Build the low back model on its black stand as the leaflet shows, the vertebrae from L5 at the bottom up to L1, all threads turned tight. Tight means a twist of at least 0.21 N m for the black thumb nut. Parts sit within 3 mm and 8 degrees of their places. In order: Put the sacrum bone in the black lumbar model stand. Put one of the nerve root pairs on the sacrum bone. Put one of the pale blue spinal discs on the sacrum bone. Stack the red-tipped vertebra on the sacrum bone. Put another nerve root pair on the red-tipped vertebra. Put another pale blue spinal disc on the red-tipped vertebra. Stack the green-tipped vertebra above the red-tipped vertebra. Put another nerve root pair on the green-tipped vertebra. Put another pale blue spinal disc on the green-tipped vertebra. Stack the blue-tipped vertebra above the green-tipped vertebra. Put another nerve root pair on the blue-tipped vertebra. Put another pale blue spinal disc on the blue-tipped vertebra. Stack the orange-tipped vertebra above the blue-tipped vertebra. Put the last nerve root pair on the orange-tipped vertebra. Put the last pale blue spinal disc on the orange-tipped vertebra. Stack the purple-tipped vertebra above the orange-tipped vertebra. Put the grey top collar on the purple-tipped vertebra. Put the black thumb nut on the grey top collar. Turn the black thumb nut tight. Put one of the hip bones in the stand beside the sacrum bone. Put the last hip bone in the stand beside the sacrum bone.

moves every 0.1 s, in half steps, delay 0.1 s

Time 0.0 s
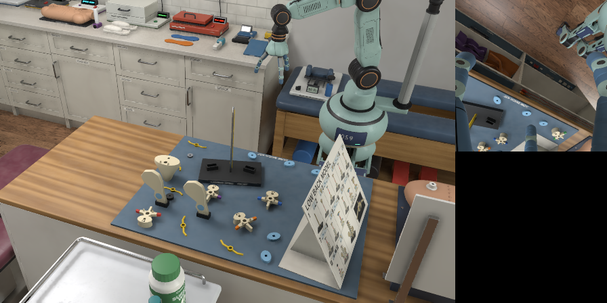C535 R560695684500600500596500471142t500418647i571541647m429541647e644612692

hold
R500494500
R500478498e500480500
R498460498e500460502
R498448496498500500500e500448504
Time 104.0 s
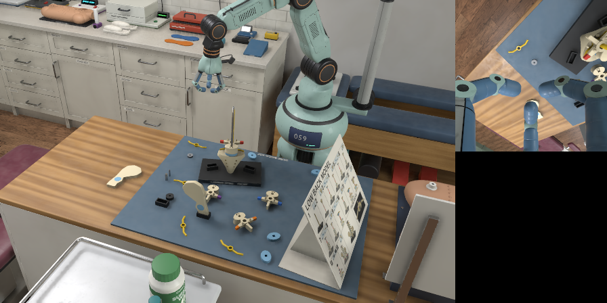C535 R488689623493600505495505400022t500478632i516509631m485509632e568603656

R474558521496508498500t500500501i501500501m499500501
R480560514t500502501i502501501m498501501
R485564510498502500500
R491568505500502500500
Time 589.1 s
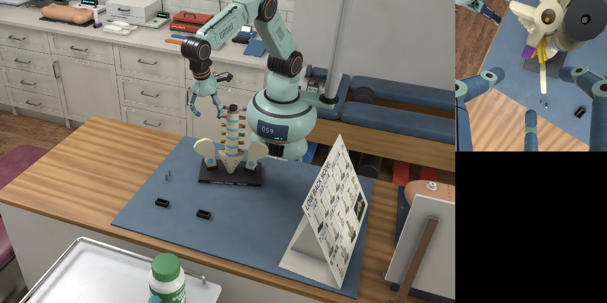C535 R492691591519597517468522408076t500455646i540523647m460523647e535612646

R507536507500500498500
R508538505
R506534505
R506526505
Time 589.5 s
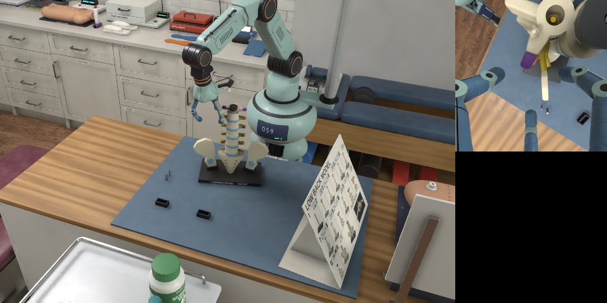C535 R494698593520596517468523408076t500455646i540523647m460523647e534612646

R506520505
R504518504
hold
R500504500
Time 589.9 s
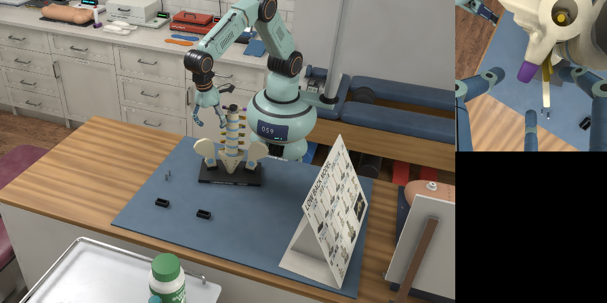C535 R495703594520597517468523408076t500455646i540523647m460523647e534613646

hold
hold
R500500502
R501502506
R501502506
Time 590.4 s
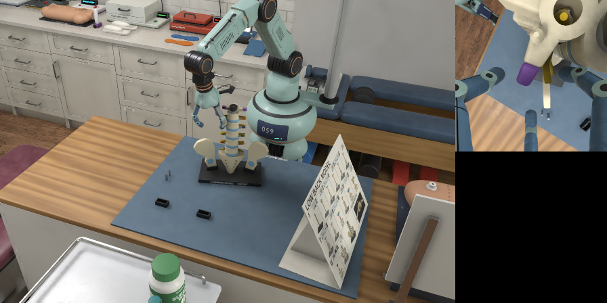C535 R495704594520597517468523408076t500455646i540523647m460523647e534613646

R500502504
R500500502
R500500502
R500500504
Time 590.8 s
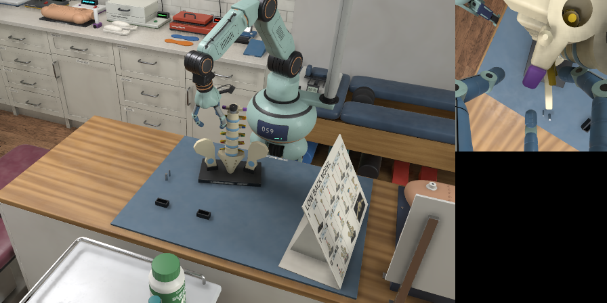C535 R495704595520597517468523408076t500455646i540523647m460523647e535612646

hold
R500500502
R502500502
hold
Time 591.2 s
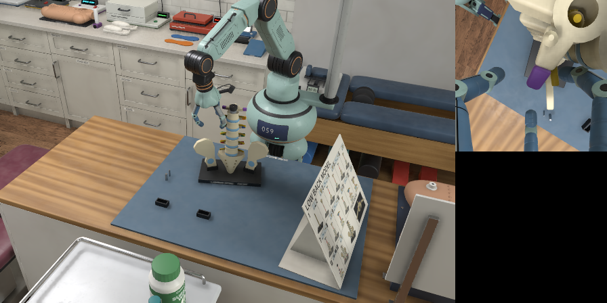C535 R495704596520597517468523408076t500455646i540523647m460523647e535612647

R500500502
hold
hold
hold
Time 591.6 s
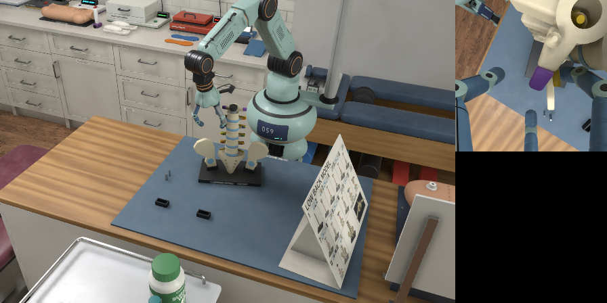C535 R495704596520597517468523408076t500455646i540523647m460523647e535612647

R501498492
R500496486
R496482485
R491466489
R491456493
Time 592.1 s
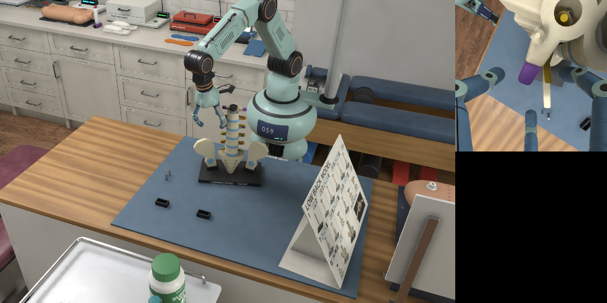C535 R495702594520597517468523408076t500455646i540523647m460523647e535613646

R491454493
R491456493
R493462493
R496478496
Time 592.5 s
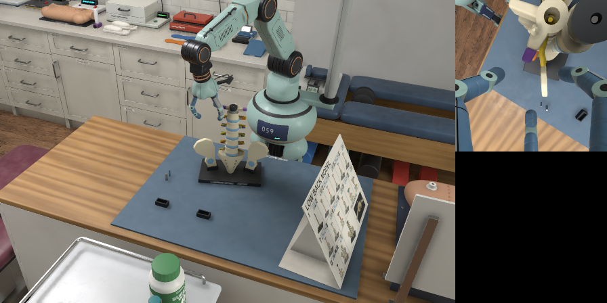C535 R493692592520597517468522408076t500455646i540523647m460523647e534612646

R498492498
hold
hold
R496484520t500494500i504502500m496503500
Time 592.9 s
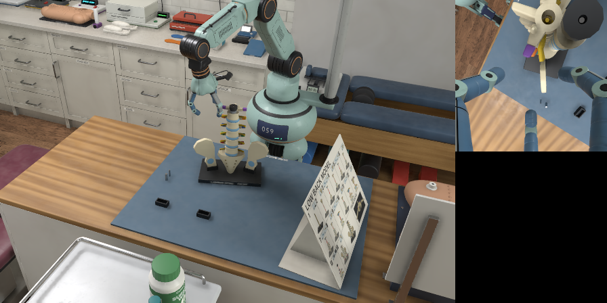C535 R492689591520597517468523408076t500455646i540523647m460523647e534613646

R489466545t500487500i510506500m490506500
R486456577
R485458603
R492474616
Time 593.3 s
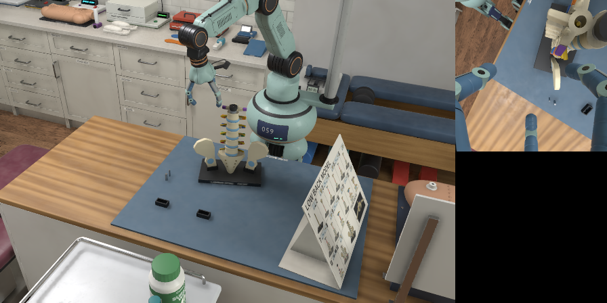C535 R490682604520597516468522408097t500443646i549528647m452528647e536608653

R499492617
R503500599
R506504571
R504504537
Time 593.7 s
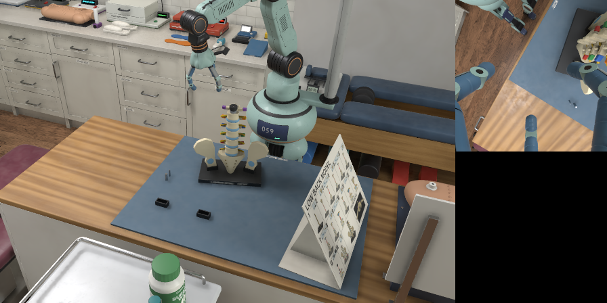C535 R490680626520597516468522408100t500442646i550529647m450529647e543599667

R501500510
R500500500
hold
R498502498t500502500
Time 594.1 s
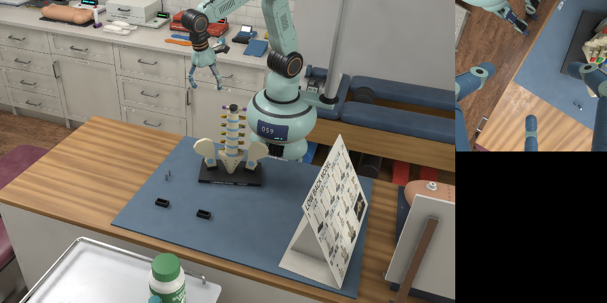C535 R490681629520597517468523408100t500442646i550529647m450529647e545598669

R492514481498492498500t500506500i495497500m505497500
R484528460493484493500t500502501i498499500m501499500
R475546435489474491500t500503500i496498500m504498500
R471562418487464489500t500499500i501500500m499501500
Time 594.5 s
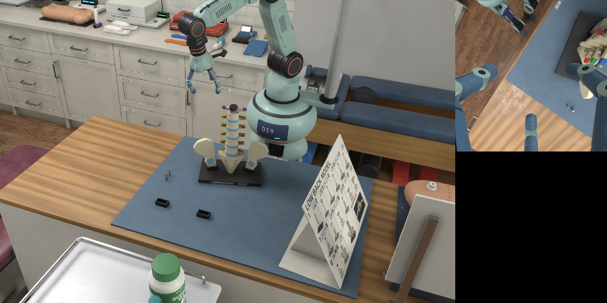C535 R488685623522596515477520405094t500445647i547528647m453527647e541600666

R471572412483462486500
R476580409481460486500
R481582413481462488500m499500500
R486582420483464490500
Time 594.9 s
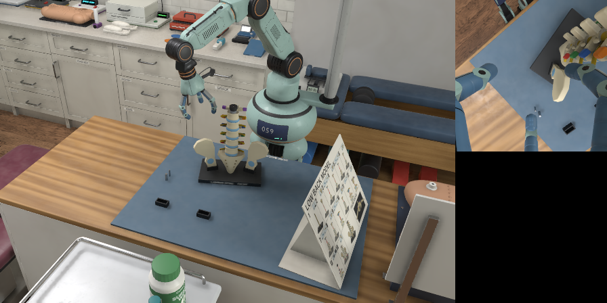C535 R482701604528595512507511401095t500445647i548527647m452528647e528612652

R491568437485472492500
R497550455489480493500
R500526478
R501508494496496500500
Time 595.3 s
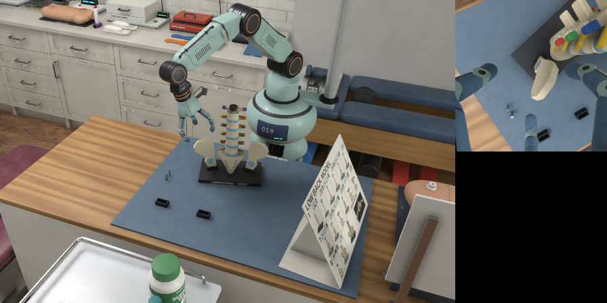C535 R481714592532594510526501403095t500445646i548528647m452528647e520624642

hold
hold
R504518500
R508536501
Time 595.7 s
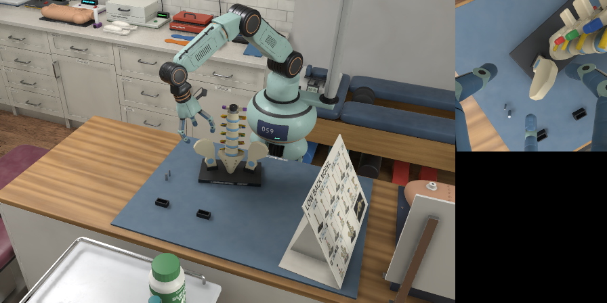C535 R481714592532594509527500404095t500445646i548528647m452528647e520625642

R510542501
R510538501
R510534503
R510528503
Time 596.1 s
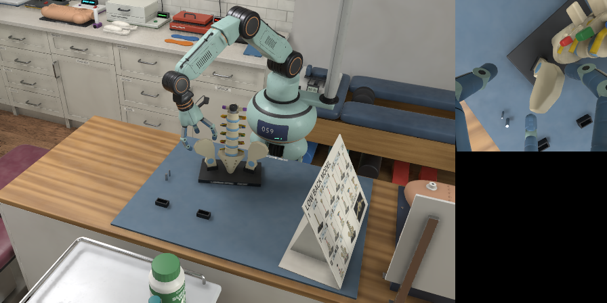C535 R483723592532594509527500404095t500445646i548528647m452528647e520626641

R506516501
hold
hold
Rt500506500i495497500m505497500
Rt500512499i490494499m510494499
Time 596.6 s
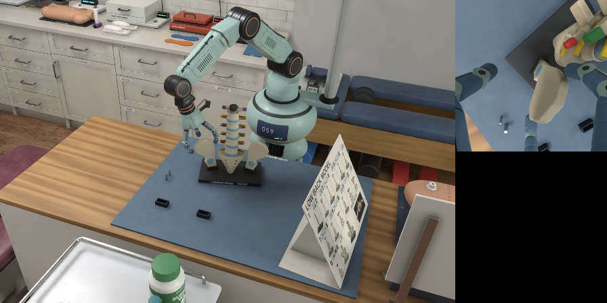C535 R484726592532594509527500404095t500445647i548528647m452528647e520627640

Ri490494499m510494499
Rt500501500i497499500m503498500
Rt500499501i494498500m506498500
hold
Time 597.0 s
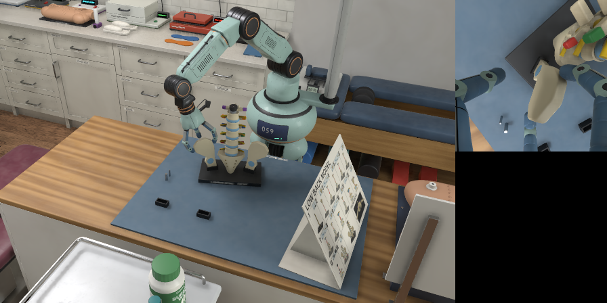C535 R484726592532594509527500404081t500454646i543523646m456523646e520627640

Rt500501500
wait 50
R500492500
R500484500
R500480500
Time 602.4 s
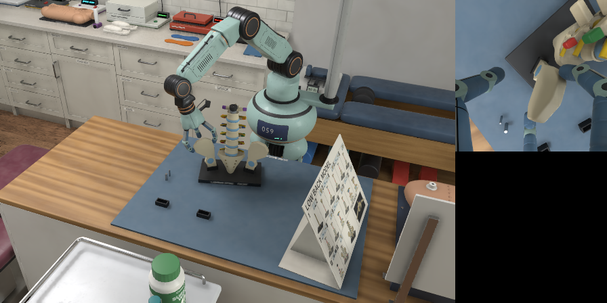C535 R484725592532594509527500404080t500454646i543522647m457523647e520627640

R498480500
R498480500
R498480500
R500488500
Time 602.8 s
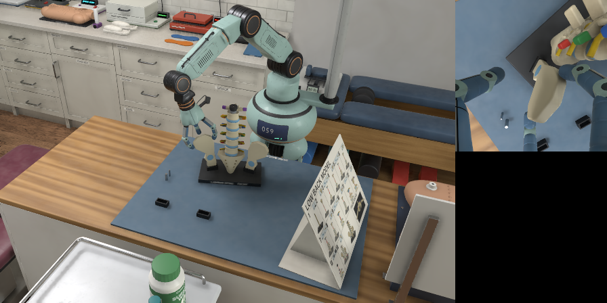C535 R484721592532594509527500404080t500454646i543522647m457523647e521625641

hold
hold
hold
hold
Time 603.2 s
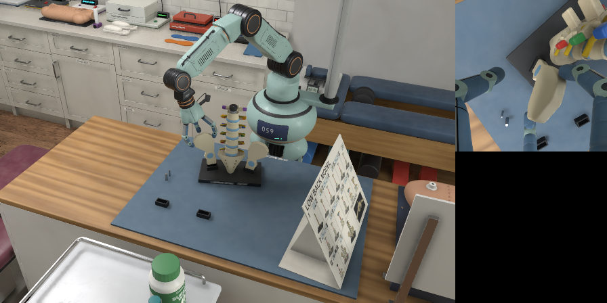C535 R484720592532594509527500404080t500454646i543522647m457523647e521625641

hold
hold
R502498502
hold
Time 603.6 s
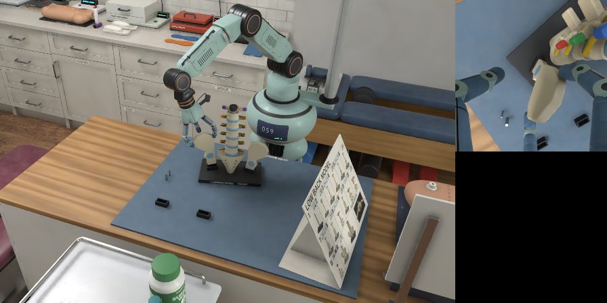C535 R484720592532594509527500404080t500454646i543522647m457523647e521625641

hold
hold
hold
hold
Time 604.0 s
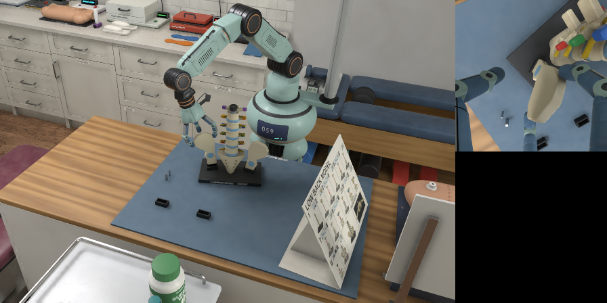C535 R484720592532594509527500404080t500454646i543522647m457523647e521624641

hold
hold
hold
hold
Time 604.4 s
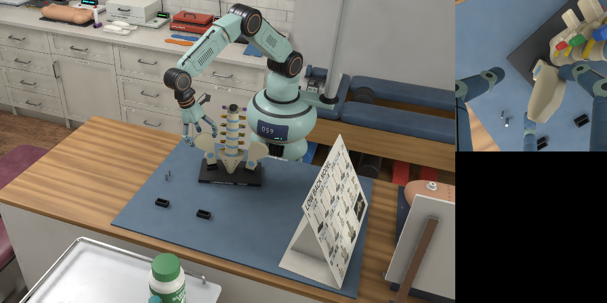C535 R484720592532594509527500404080t500454646i543522647m457523647e521624641

hold
hold
hold
hold
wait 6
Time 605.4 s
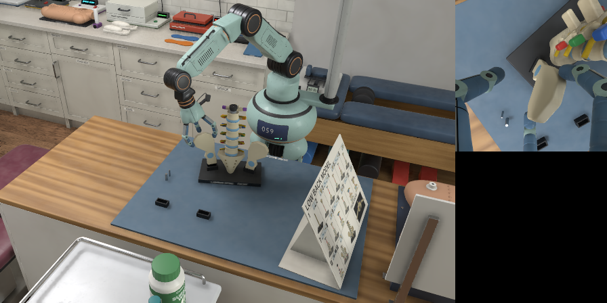C535 R484720592532594509527500404080t500454646i543522647m457523647e521624641

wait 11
R504500498500500502500
R508498497501500506500
R513496495501500510500
R512498497499500508500
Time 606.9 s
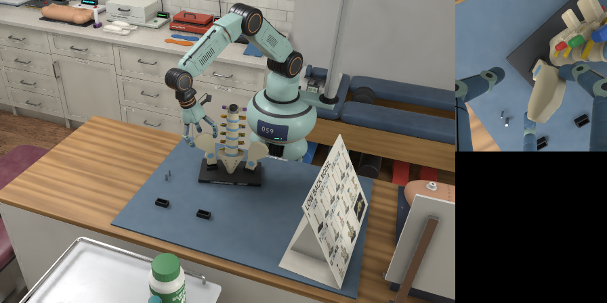C535 R485720592530595509527501404080t500454646i543522647m457523647e522624641

R506502499500500504500
R500504500
R498504500
R500504500
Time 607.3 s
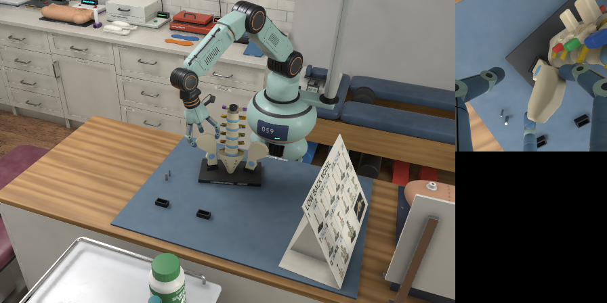C535 R486720592526596509527502404080t500454646i543522647m457523647e524622642

R500506500
R500506500
R500504500
R500504500
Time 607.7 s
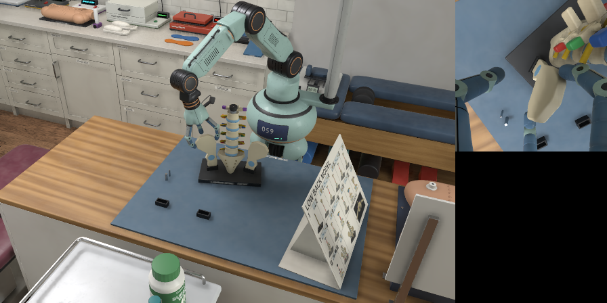C535 R486721592526596509527502404080t500454646i543522647m457523647e524622641

R500506500
R500506500
R500508500500500502500
R502508500
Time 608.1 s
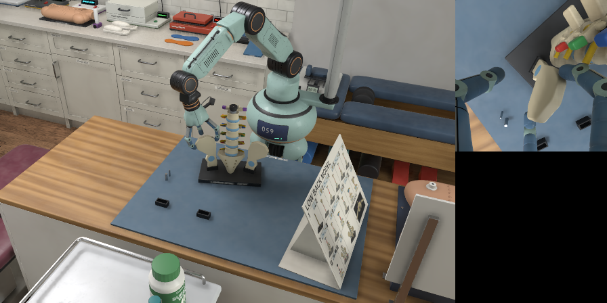C535 R486722592526596509527502404080t500454646i543522647m457523647e524623641

R502508500500500502500
R502508500
R500508500500500502500
R500506500
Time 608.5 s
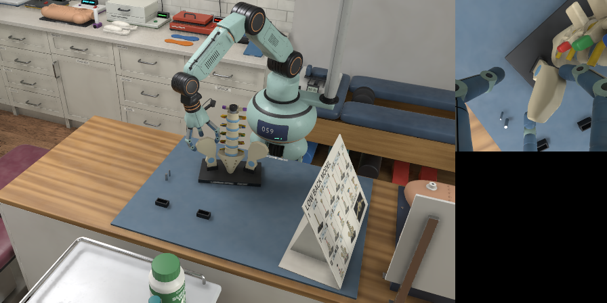C535 R486724592525596509527502404080t500454646i543522647m457523647e524623641

R500504500
R500504500
R500506500
R500500500
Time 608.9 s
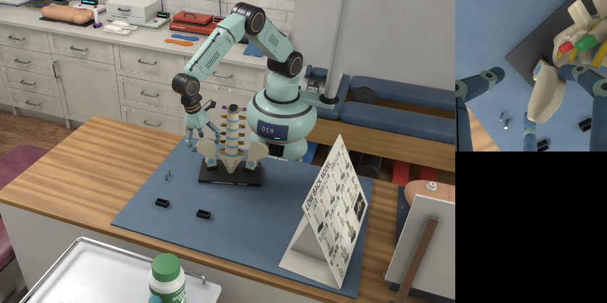C535 R486725592524597509527502404079t500454646i543522647m457523647e524623641

hold
hold
hold
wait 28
R502498500498500504500
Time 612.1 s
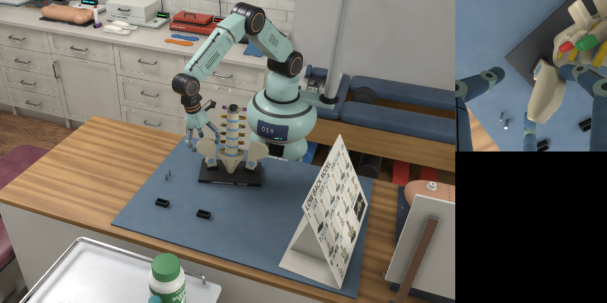C535 R486725592524597509527502404079t500454646i543522647m457523647e524623641

R502496500497500508500
hold
hold
hold
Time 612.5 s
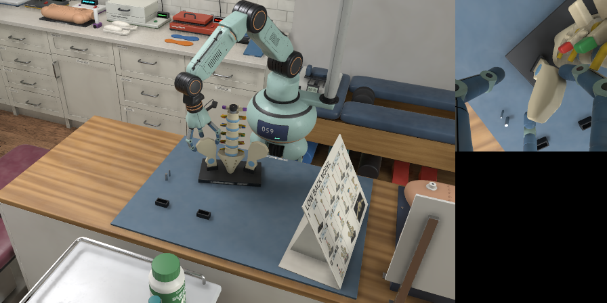C535 R487725592521597508527502404079t500454646i543522647m457523647e526621641

hold
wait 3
Rt500499500i495500500m505500500
Rt500497500i499502500m502502500
Rt500495500i501503500m500503500
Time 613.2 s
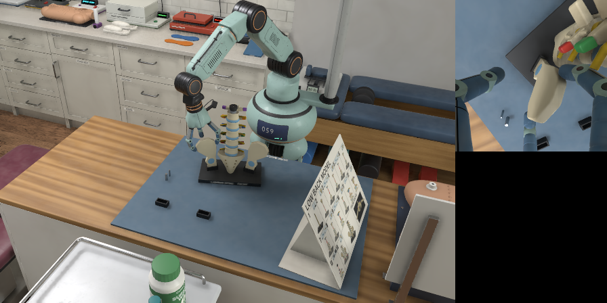C535 R486725592521597508527502404080t500454646i543522647m457523647e525621641

R498500502t500493501i503504500m497504500
R498500504i503504500
R498500504t500494500i504504500m495504499
R498500502i503502500m497502500
